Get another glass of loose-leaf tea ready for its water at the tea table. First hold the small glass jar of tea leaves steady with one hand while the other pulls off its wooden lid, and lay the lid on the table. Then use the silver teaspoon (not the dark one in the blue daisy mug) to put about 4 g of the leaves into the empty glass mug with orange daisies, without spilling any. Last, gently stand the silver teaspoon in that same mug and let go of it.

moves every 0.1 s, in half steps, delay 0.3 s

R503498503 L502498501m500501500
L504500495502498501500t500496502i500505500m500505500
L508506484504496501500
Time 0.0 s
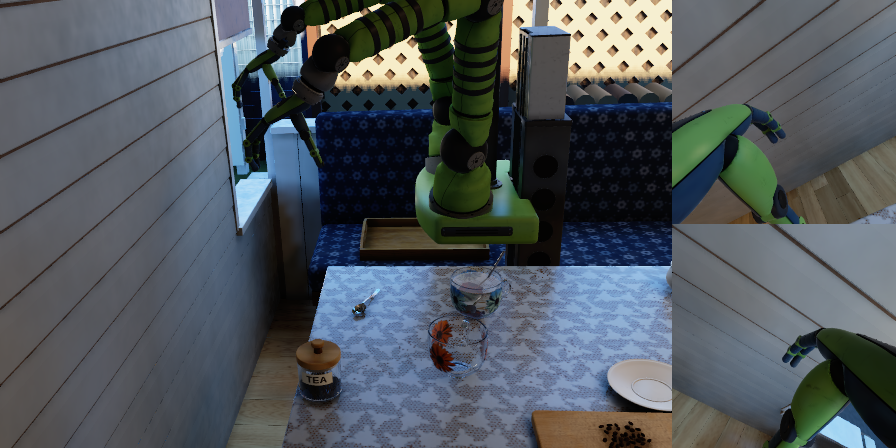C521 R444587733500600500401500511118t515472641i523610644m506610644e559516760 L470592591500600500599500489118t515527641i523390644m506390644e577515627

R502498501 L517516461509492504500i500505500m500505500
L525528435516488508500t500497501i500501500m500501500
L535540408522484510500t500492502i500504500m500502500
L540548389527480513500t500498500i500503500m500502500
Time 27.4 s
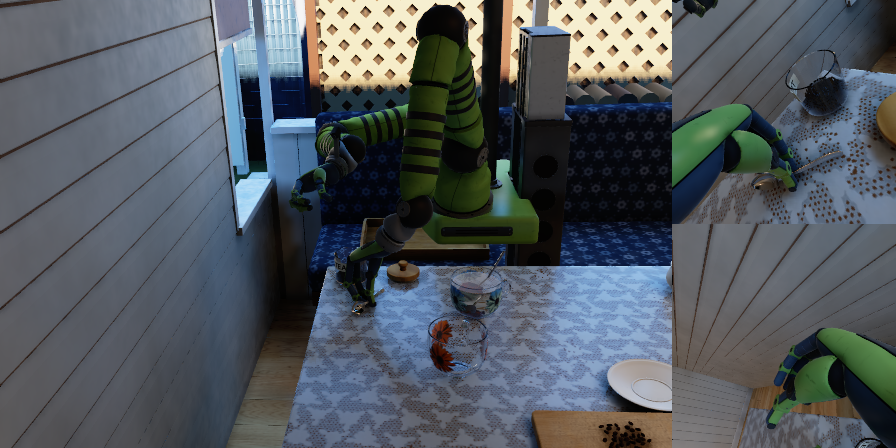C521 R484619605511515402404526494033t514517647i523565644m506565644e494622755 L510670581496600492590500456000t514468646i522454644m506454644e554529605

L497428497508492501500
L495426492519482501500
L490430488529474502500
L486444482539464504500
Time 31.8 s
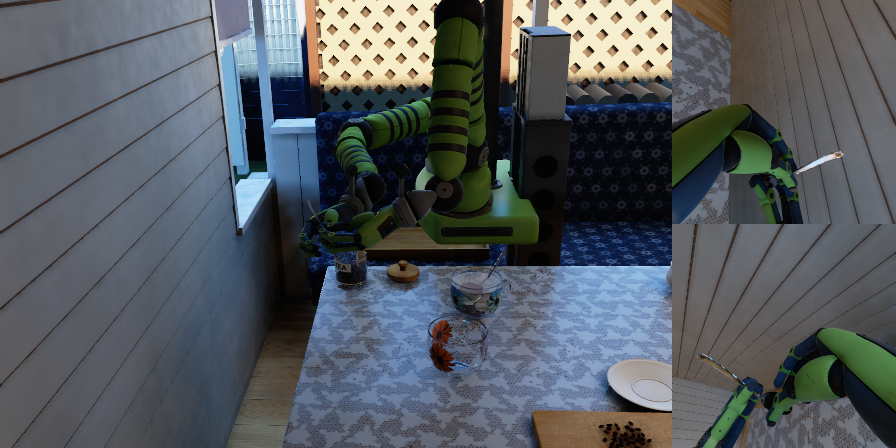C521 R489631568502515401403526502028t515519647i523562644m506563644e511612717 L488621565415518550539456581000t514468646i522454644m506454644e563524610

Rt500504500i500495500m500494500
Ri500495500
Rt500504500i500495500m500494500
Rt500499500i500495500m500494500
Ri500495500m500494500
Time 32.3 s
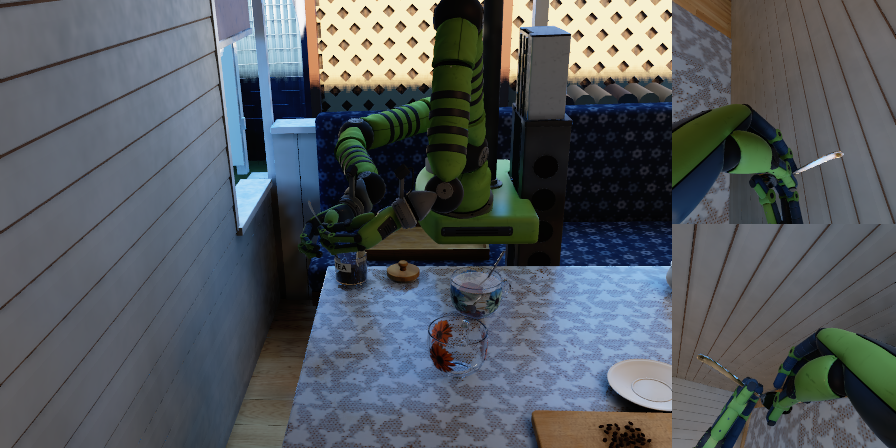C521 R489631568502515401403526502023t515521647i523559644m506559644e511612717 L488621565415518550539456581000t514468646i522454644m506454644e563524610

Ri500495500m500494500 Lt501486499i499507497m500506497
Ri500495500m500494500
Ri500495500m500494500
Ri500495500
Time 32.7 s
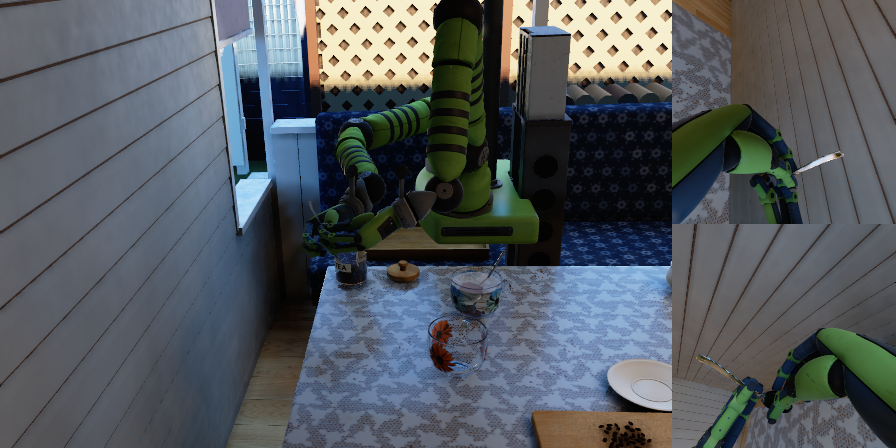C521 R489631568502515401403526502016t515521647i523553644m506551644e511612717 L488621565415518550539456581000t514468646i522454644m506454644e563524610

Rt500501500i500499500m500498499
Rt500508500i499497498m499498498
Rt500515500i498494496m499496497
Rt501518500i498491495m499495497
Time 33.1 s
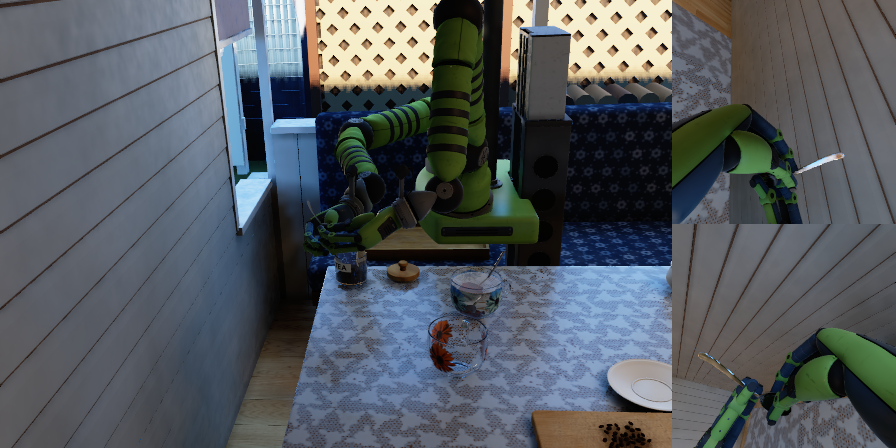C521 R489631568502515401403526502011t515520647i523548644m507546645e511612717 L488621565415518550539456581000t514468646i523454644m506454644e563524610

Rm500495497
Rt501515500i498489496m500492497
hold
hold
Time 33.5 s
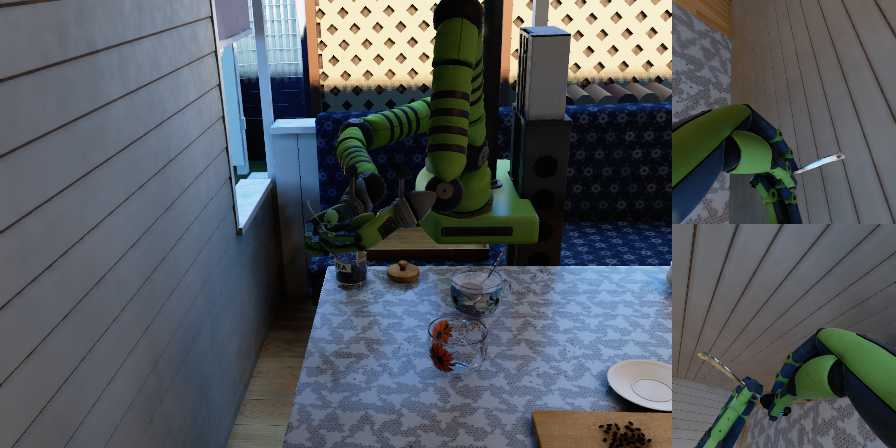C521 R489631568502515401403526502005t515526647i523547643m506546644e511612717 L488621565415518550539456581000t514468646i523454644m506454644e563524610

hold
L502496501t501490499i499505498m500504498
L504496501t500497500i500502499m500501499
Lt500501500i500499500m500499500
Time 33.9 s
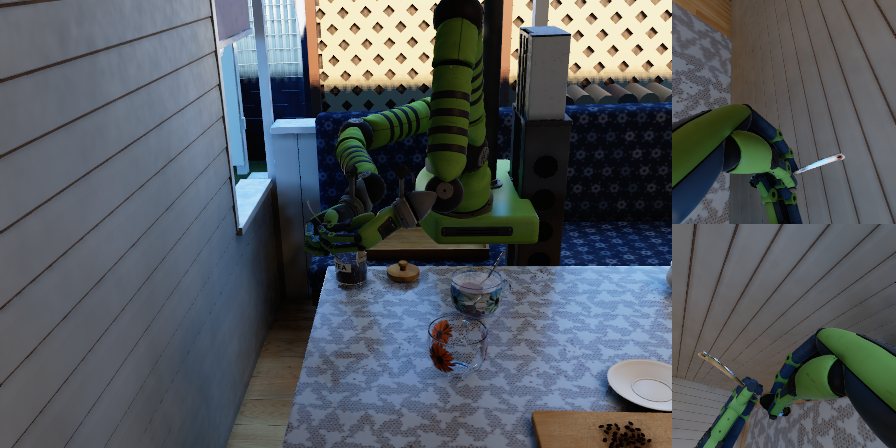C521 R489631568502515401403526502004t515527647i523546644m506545644e511612717 L488621565415518550539456581000t514468646i523454644m506454644e563524610

L504496500t500501500m500499500
L504496500t500502501i499498500m500498500
L507496498t500502501i500498500m500498500
L511492493499502502500t500506501i500492500m500493500
L515484489499504504500t501509500i500489500m500489500
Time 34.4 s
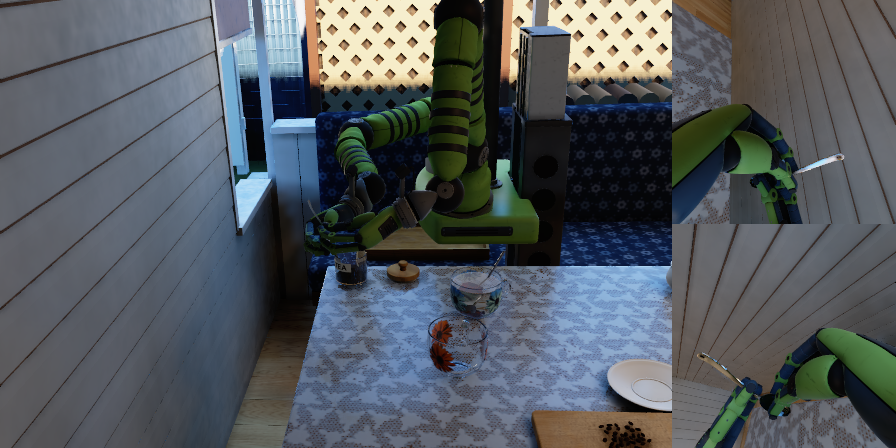C521 R489631568502515401403526501004t515527647i523546644m506545644e511612717 L489621565415518550539456581004t514471646i523452644m506452644e563524610

L512470479495510507500t501507500
L506454472492516510500t501502500
L498444467491522514500
L491440469491522514500
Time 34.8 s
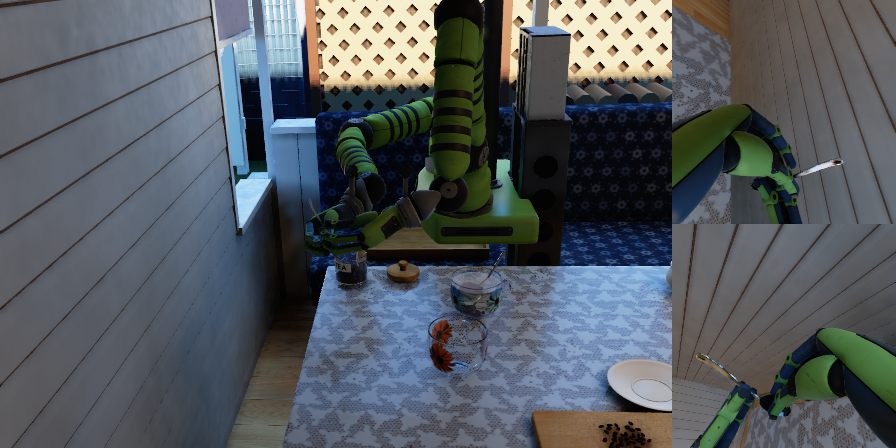C521 R489631568502515401403526502004t515526647i523546644m506545644e511612717 L491618563416517552542458581022t514478647i523442644m506442644e563524609

R502498501 L490452475491518512500
L493464485495514509500
L498480493
hold
